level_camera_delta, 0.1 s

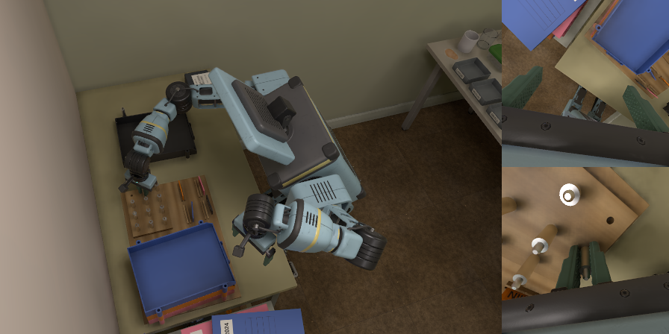R -293 1574 904, -1 100 0, -92 -1 40, 14. L 99 1180 514, 0 100 0, -71 -1 70, 110. Base. Camera 1611, 7 83 55, 100 -8 0

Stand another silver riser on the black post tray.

R500491500500500500486 L500500500 B500500500
